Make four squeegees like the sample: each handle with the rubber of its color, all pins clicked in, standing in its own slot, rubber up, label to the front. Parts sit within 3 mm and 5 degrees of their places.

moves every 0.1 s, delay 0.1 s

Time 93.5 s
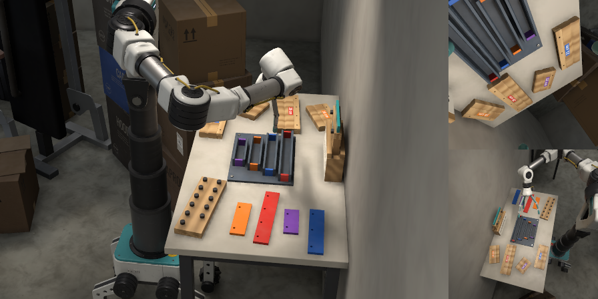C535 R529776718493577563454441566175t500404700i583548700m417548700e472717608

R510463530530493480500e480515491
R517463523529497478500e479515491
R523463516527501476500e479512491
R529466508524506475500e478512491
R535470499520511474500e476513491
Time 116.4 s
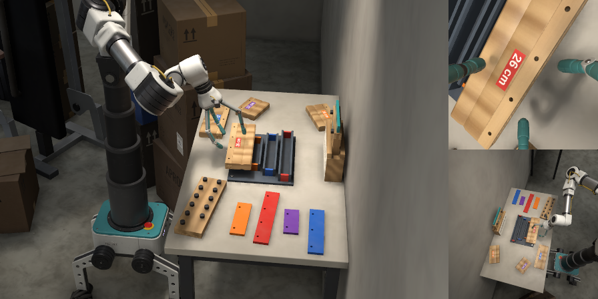C535 R501822733546589493412546509092t500444700i544526699m457525699e447732654

R477512505497499458500t500512500i490494500m510494500
R479519505497499455500t500512500i496497500m504497500e462563515
R482525505496499454500t500505500i496498500m504498500e459567522
R485530503496499453500t500505500i497499500m502499500
R494529503496499457500t500505499i492496499m508496499e473555533
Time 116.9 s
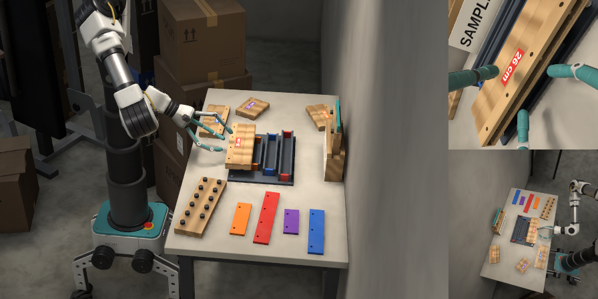C535 R496827734590542489459591505064t500460700i533519700m468519699e431761661

R504525503497498464500t500501500i499500500m500499500e482545533
R513517502497499474500t500501500i501500500m499500500
R518510500498499483500
R518504499i501500500
R515502499
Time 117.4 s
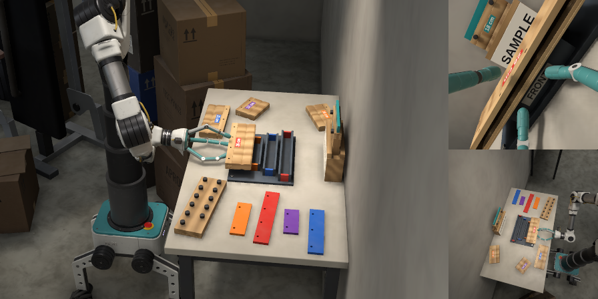C535 R501832734599506490494600501060t500463700i532518699m469518699e427773671

R509500500
hold
hold
hold
hold
hold
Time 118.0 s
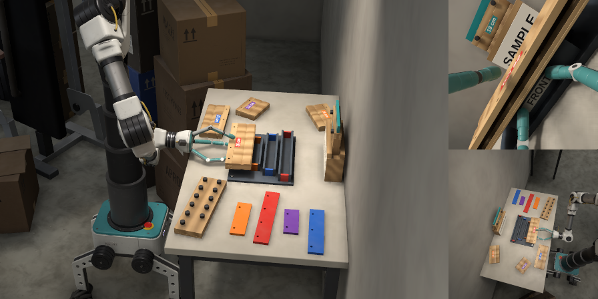C535 R504833734599505490495600501060t500464700i532518699m469518699e428773672

R500499501
R501499501500501499500
R503500500
hold
R504500500
R505500500
Rm500501501
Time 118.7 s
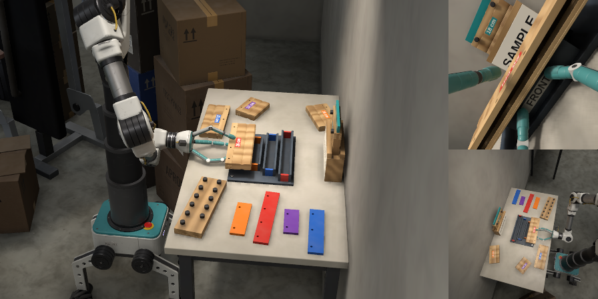C535 R504833733599505489495600501059t500464700i531517698m468517699e428774672

Ri501501502
Ri501502502
hold
Rm500502501
Ri501503502
Rt500506500i496499501m505499500
R505499500t500511500i491496501m510495500
Rt500512500i489495500m511495500
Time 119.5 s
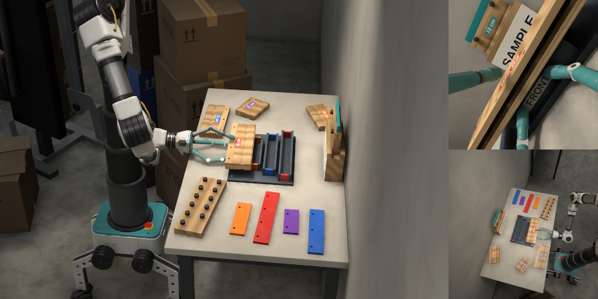C535 R504833733599505489495600501056t500467700i531517699m470517700e428774672

Rt500512500i489495500m511494500
Rt500500499i489494500m511494500
Rt500499499i489494500m504497500
Ri490495500m504497500
Ri495498500m504498500
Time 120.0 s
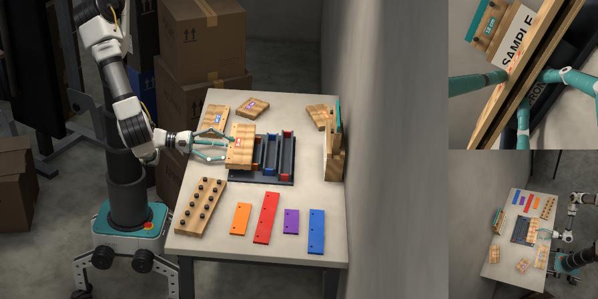C535 R504833733599505489495600501035t500472699i521512699m482510699e428774672

Ri495498500
Ri496498500m504498500
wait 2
Ri496498500
Ri496498500
Rt500503499i496498499m504498499
Rt500510497i488494496m512493495
Rt500517496i481489493m520488492
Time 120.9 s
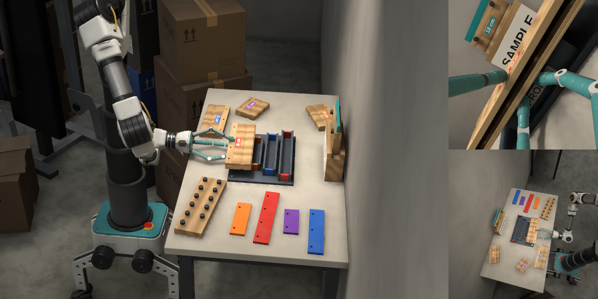C535 R504833733599505489495600501029t500472699i516509699m486509699e428774672

Rt500518495i481488493m520487492
R503496501500500502500t500518495i488488495m513487494
R503493501500500506500t500519495i492488496m508487496
R506486500501500514500t500518495i493487496m507486496
R509478500502500523500i493486496m507485496
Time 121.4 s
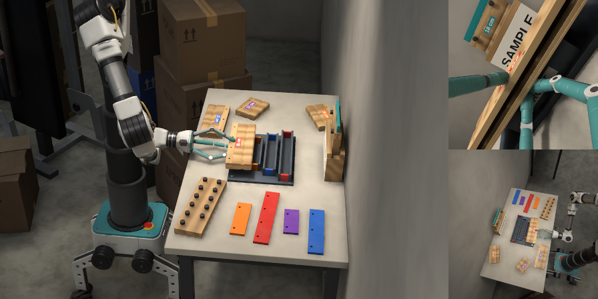C535 R504833733599507489493600501016t500475698i506508696m496508696e428773671

R513470499503501532500t500517496i488489495m513488494e505457462
R518464498504500540500e510448461
R518463500505500544500e512448466
R517464501505499543500
R518468503505499542500
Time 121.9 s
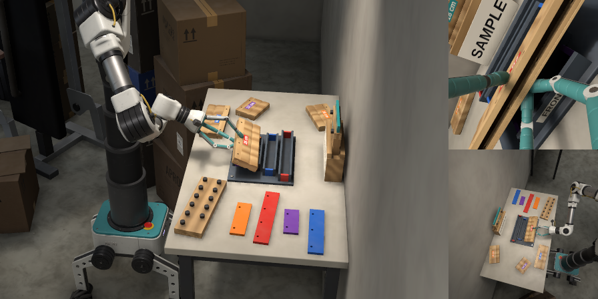C535 R510825732586550489450587506016t500475698i506508697m497508697e431757658

R520472502505499540500i488488493m511487493
R522475502505499540500
R524478501505500540500
R527480500505501540500
R529481500506506538500
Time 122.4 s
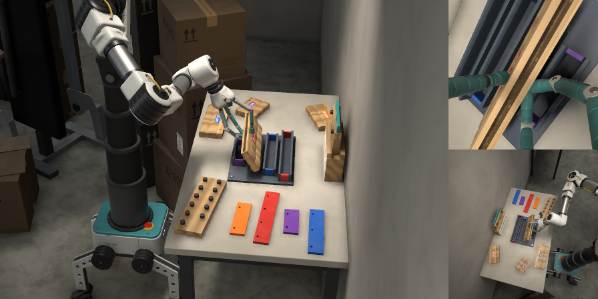C535 R517818731546589494412546510016t500475699i506507696m497508696e445738655

R531482500507514533500
R531483501507524525500
R528485501506535516500
R523487501504543508500
R516490500502548504500i489489494m510487494e510500511
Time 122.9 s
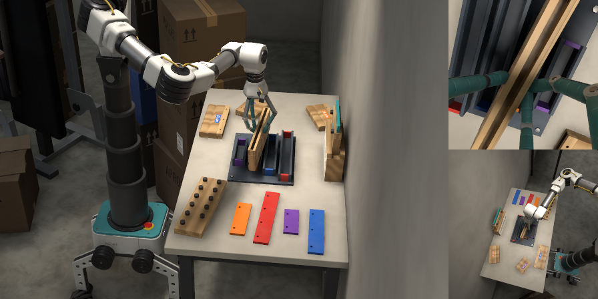C535 R528812731503600500408503540015t500475699i506507696m497507696e463728667

R511493500501550501500e505501506
R507495500500551500500
R504496500500551499500
R503497501500551500500
R502497501500551500500
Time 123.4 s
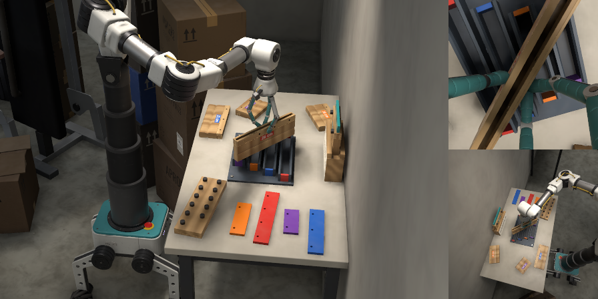C535 R533810730501600500450500587015t500475699i506507696m497507696e464729668

R502497501500551500500
R501497501500551500500
R500497501500551500500e499506501
R500497501500551500500
R501498501500551500500
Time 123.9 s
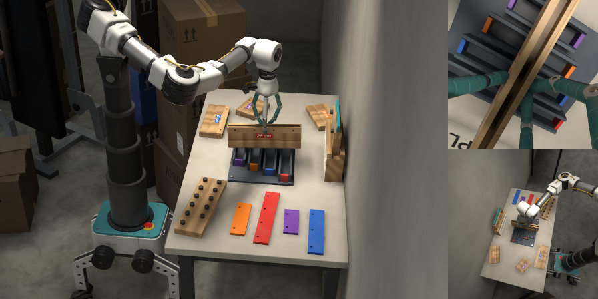C535 R534810730500600500520500598015t500475699i506507696m497507696e464733670

R504498501500551500500
R508498500500551500500
R513497500500551499500
R517498500500550500500t500518494m509487494e506505511
R521498500499548500500e510503515
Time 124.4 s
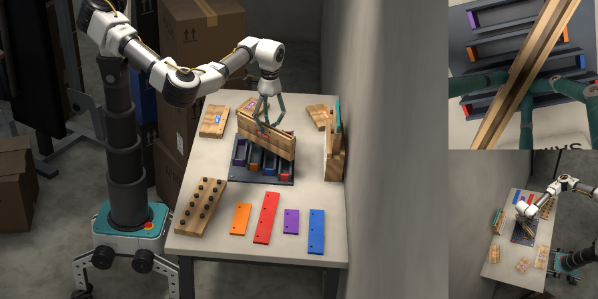C535 R536810730501600500580500560015t500475699i506507696m497507696e465736672

R527499499499545500500e514502520
R532500499498540500500e517502525
R537502498497532500500e520500530
R535503499496524500500e521498532
R528502499497516500500
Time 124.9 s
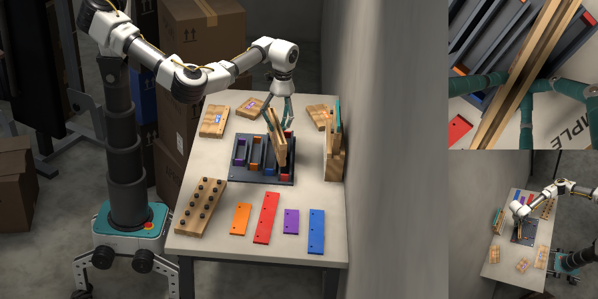C535 R548811729499600498600501504015t500474699i506507696m496507696e471737680

R518500500498510500500
R509498500
R503498501499502499500
hold
hold
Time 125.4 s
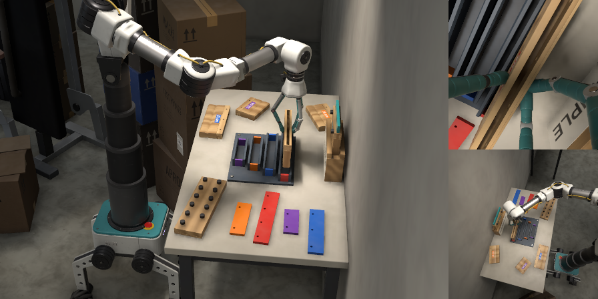C535 R556812728498600496599501488015t500475699i506507696m496507696e475736688

hold
R498496500501501498500i490489495m509486495
R497495499502502496500
R497497498
R498502499
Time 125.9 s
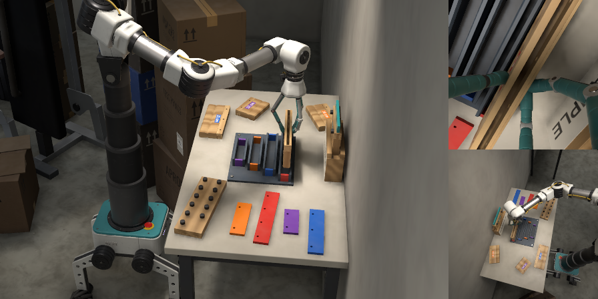C535 R556812728500600496599499487015t500474699i506507696m496507697e474737686

R499506500
R499509502
R499509504
R499508505
R499508506501500500500
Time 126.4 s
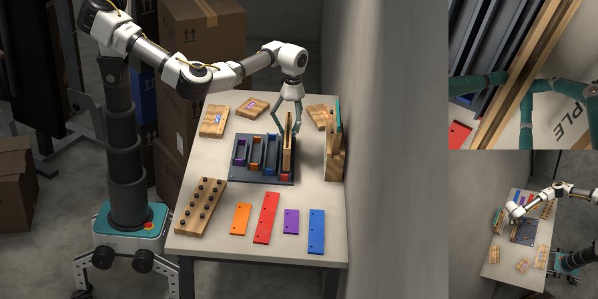C535 R556815727502600497599497487015t500474699i505507696m496507697e473738685

R499510505502500500500
R499512504503500499500
R499514503503500499500i493490496m511487494
R499514501503500499500
R498511499
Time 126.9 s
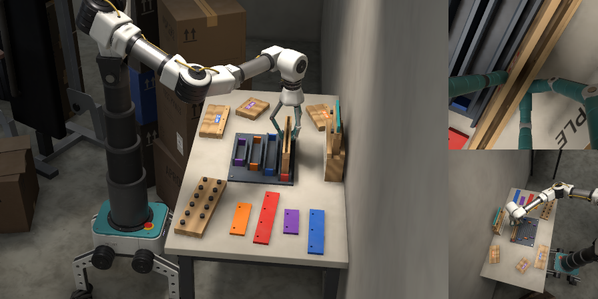C535 R556819727503600499599497487015t500474698i505506696m496506697e472741686

R498507501
hold
hold
hold
R499501503t500510498i496494498m505493497
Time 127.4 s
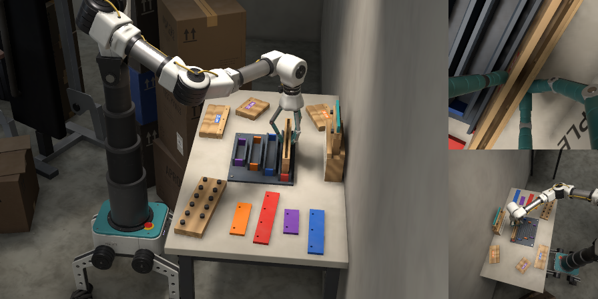C535 R556822727503600501599497487015t500474698i505506696m495506697e471742685

R499500503t500499500i499500500m500500501
Ri501500500m499500500
R499498502t500499500i502501500m499501500
R498495501t500499500i502501500m499501499
R497489500t500498500i503501500m498501500
R492481499t500491500i515506501m486506501
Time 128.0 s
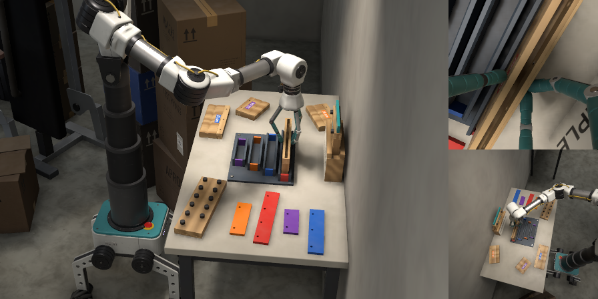C535 R556822727503600501599497487021t500471699i507508697m493508697e471742685

R486474497t500485501i523510502m476510502
R480472488500501501500t500482500i525511502m474512501e489488475
R476474475t500484501i520510502m479510501
R476482456499501502500t500492500i512506501
R479490440499501502500t500498500
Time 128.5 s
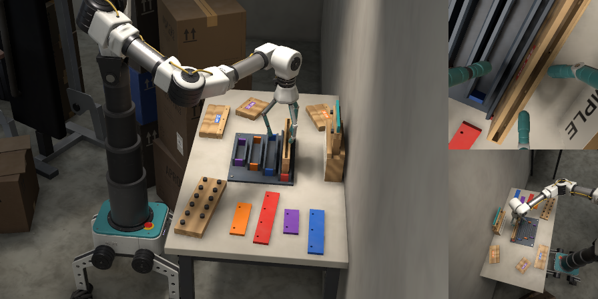C535 R549813722503600501599497486078t500449700i536521700m463522699e468739678

R482496429499502502500t500503500m498500500
R485499423t500504500
R486500420500502501500t500504500e471489467
R486501419500502501500t500503500e474489471
R487505421500503501500e475490475
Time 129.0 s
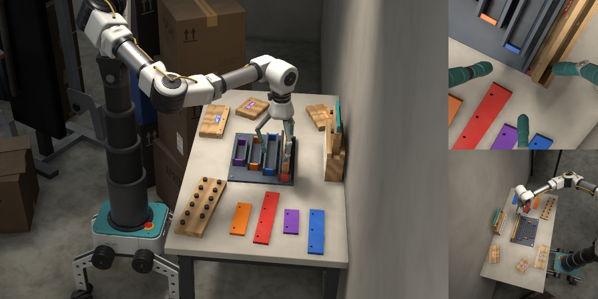C535 R542812692501600500599499484080t500452699i540523700m460523700e456736663

R487511423
R487521427499502500500
R488530431499502500500
R489536440
R491536449
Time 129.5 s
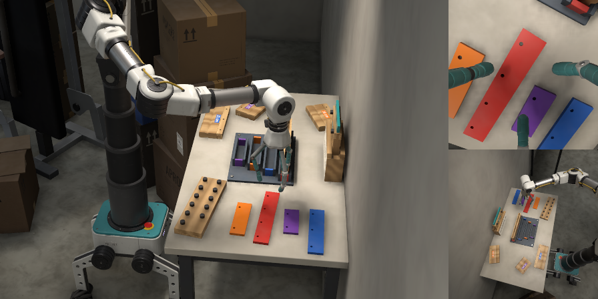C535 R537821659500600501598500480079t500453700i540523700m460523700e446735654

R493530463499501500500
R495520476
R496511488
hold
hold
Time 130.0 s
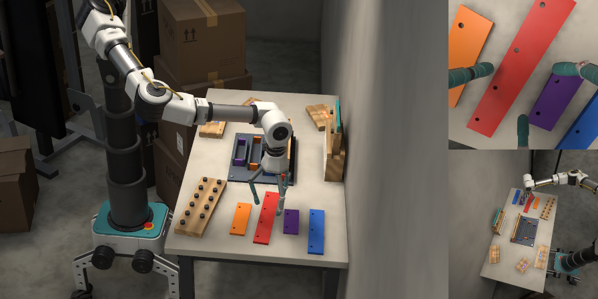C535 R535830648500600500598501479079t500453700i540523700m460523700e445737655

hold
R499498501
hold
hold
hold
R500497501
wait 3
R498503500
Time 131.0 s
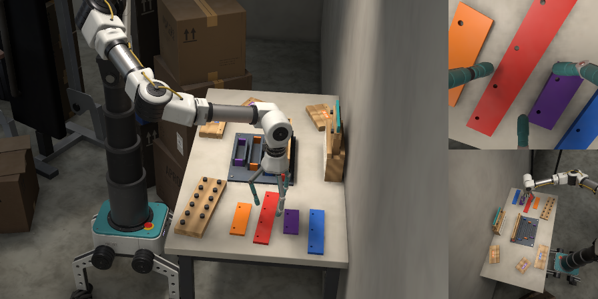C535 R535830648500600500598500479079t500453700i540523700m460523700e445737655

R497508499
R496517498
R497523497500500499500
R497525497e505507507
R497523498e505508508
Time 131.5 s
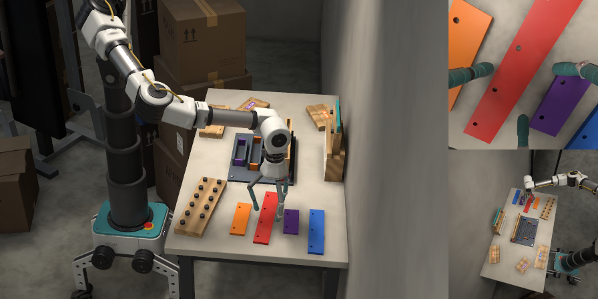C535 R535837646500600500598500479079t500453700i540523700m460523700e446740656

R498516500e505506507
R498510501
R499505501
hold
Rm500501500
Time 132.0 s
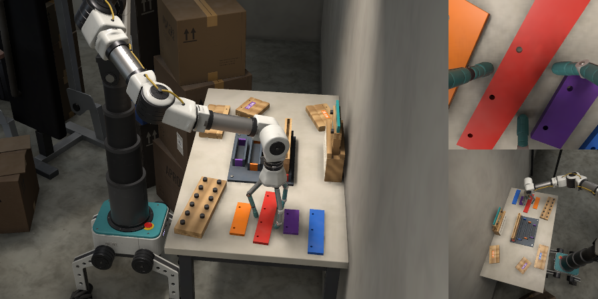C535 R535842646501600500598499479079t500453699i540523699m460522699e446741658

hold
Ri501501500
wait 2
R498504501m500502501
R498505501
Rm499502501
Ri501502501
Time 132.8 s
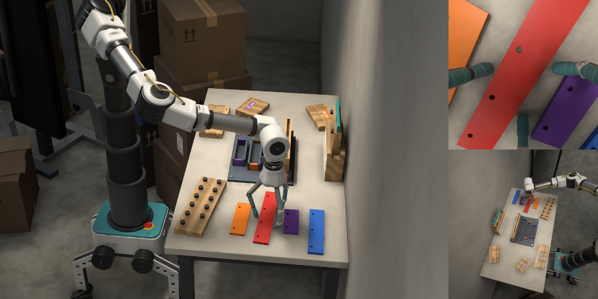C535 R535842646501600500598499479079t500453699i540523699m460523699e447741658

hold
hold
Rt500506500i495498500m505498500
Rt500511500i490495500m510495500
Rt500512500i489494500
Rt500512500i490494500m510494500
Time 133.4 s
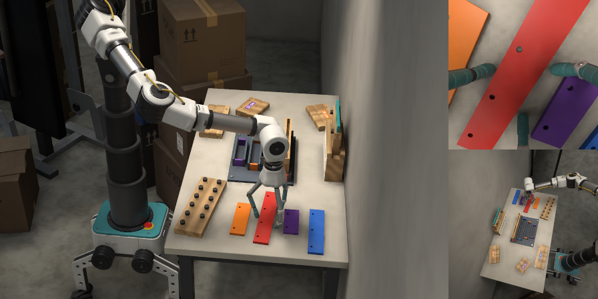C535 R535842646501600500598499479067t500459699i534520699m466520699e447741658

Rt500498500i490494500m510494500
Rt500502500i498498500m502499500
Rt500508498i492495498m508496498
Rt500516497i486494497m513494497
R498504502t500517497i484491496m516492496
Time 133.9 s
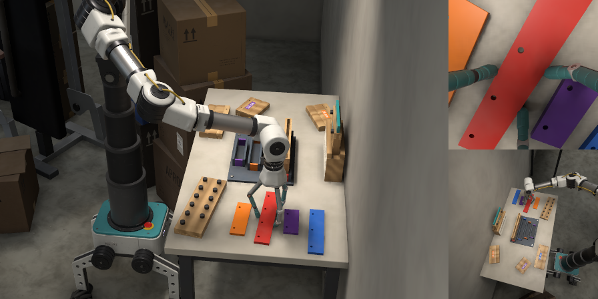C535 R535842646501600500598499479060t500460699i530517699m471518699e447741658

R499501502i485489497m513490497
R499494501t500515498i488489497m511489497
R499485501i489488497m508489498
R498474501
R498465502i491488497m508489498
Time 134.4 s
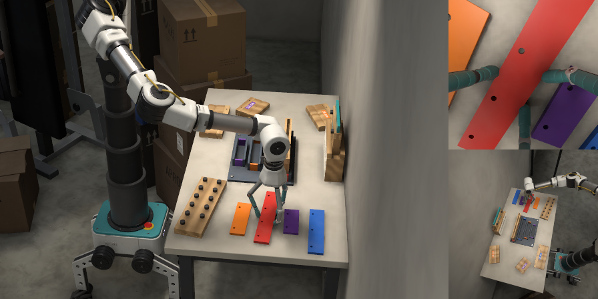C535 R535839646500600500598500479053t500461699i525517698m475516698e446740657

R498465502
R499471502i492487497m508489497
R499480502
R499488502i492487497m507488497
hold
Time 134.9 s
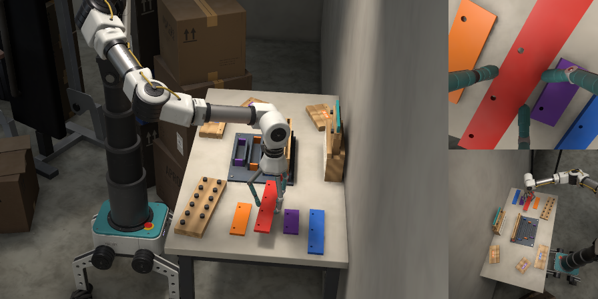C535 R535829646501600500598499479053t500460699i526516698m475516698e444736654

hold
Ri493487498m506489498
hold
hold
R500495504500496500500i494486497m505489498
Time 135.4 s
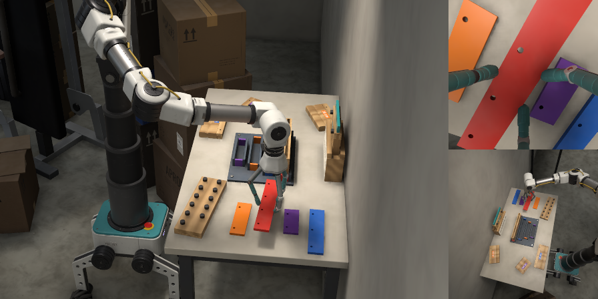C535 R535829646501600500598500479054t500460699i526516699m474515698e443736654

R500492509500491500500
R502485517500481500500
R503479524500472500500t500517497i494487497m504488498
R504473531500463500500e506489499
R504470537500456501500
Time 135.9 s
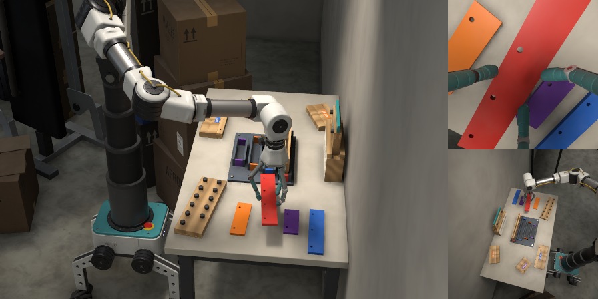C535 R536823653501600500600499507054t500460699i526515699m474515698e444734653

R505468540500452501500
R506470541500451501500
R506474541500450500500
R506479541500450500500
R506485541500450500500e514494508
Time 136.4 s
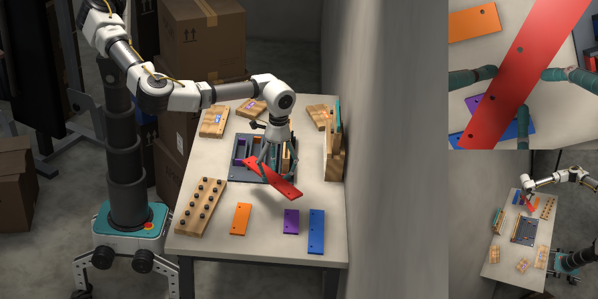C535 R539813668500600500572500569054t500460699i526515699m474515698e448730654

R506490542500450500500
R506493541500450500500
R505494541500450500500
R505495541500450500500
R506495541500451500500
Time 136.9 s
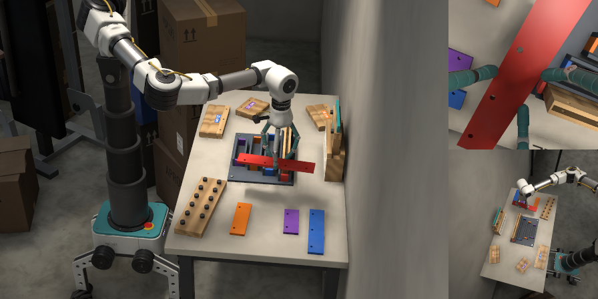C535 R542810685500600500509500600054t500460699i526515699m474515698e454729658

R506497542500450500500
R506498541500450500500e518497515
R506498542500450500500
R506497543500450500500
R506498546500450500500
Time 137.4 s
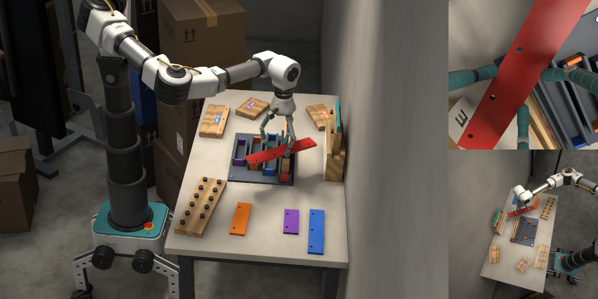C535 R544810700500600500448500586054t500460699i526515699m474515698e459729663

R507498550500451500500
R508499553500452499500
R508501554500454499500
R507506548500461499500
R505511539499469499500e516502523
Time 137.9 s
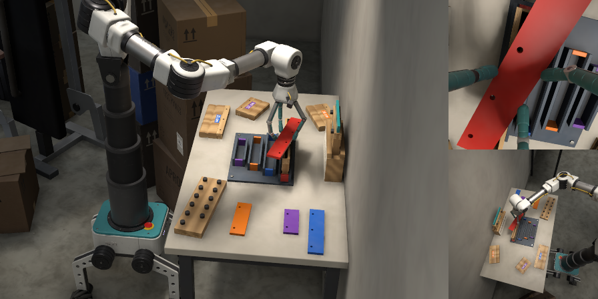C535 R548810722500600500404500529054t500460699i526515699m474515698e470729675

R503514526499480499500
R501514515499488499500
R500511507
R499507503
R499504501
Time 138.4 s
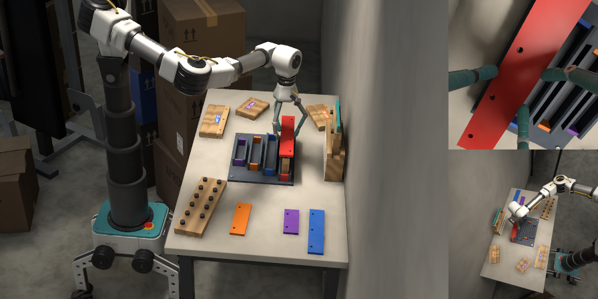C535 R550816728501600499401501510054t500460699i526515699m474515698e472731679

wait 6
R498499501
hold
hold
hold
Rt500513498i495491498m503492499
R499498501t500504500i498497500m501497500
R499497501t500499500i501500500m499500500
R499496501t500499500i501501500m499501500
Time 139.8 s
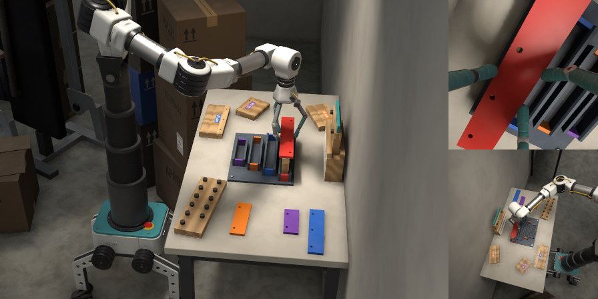C535 R549817728501600499401501510056t500458699i526515699m474515699e472731679

R499495501t500499500i502501500m498501500
R499493501t500499500i503501500m497501500
R499488501t500495500i507503500m493503500
R499483501t500494500i510505500m490505500
R499479501t500497500
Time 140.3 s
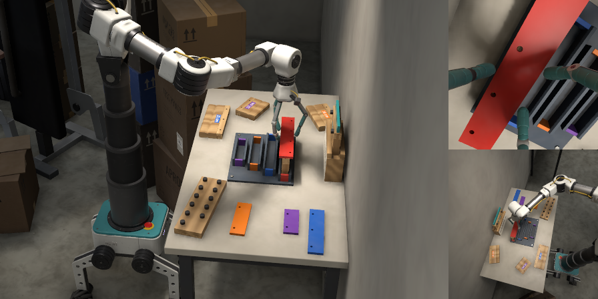C535 R550814728501600499401501510070t500453699i533519699m467519699e472730679

R499478502t500501500m495503500
R499483502t500504500
Rm499501501
R499496501
hold
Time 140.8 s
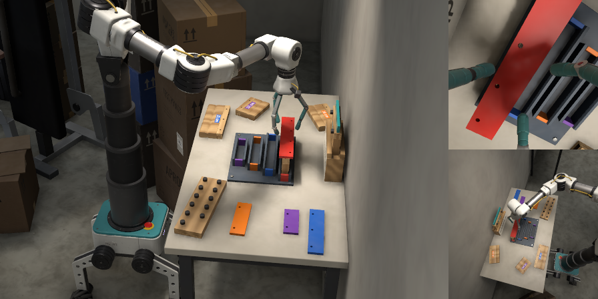C535 R549808728501600499401501510075t500455699i538522699m461522699e472727678

hold
R497499501500500496500t500506500i495498500m505497500
R494500501499500491500t500511500i491495500m510495500
R488501501498500482500t500512500i490494500m511494500
R483502502497500473500t500512500i490494500m511494500
R478503502497500464500t500512500i490494500m511494500
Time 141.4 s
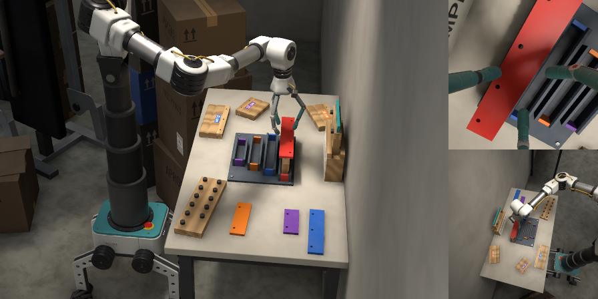C535 R549808728510600498401510510057t500466699i530517699m470518700e469728674

R475504504497500458500t500504499i495497499m506497498e449524459
R475506506497500456500t500501500i500500501m501499500e449530467
R476509507497499457500t500503500i497499500m502498500
R479514507497499458500t500511498i488493497m512493497
R481519506497499458500t500523492i471483488m529483488
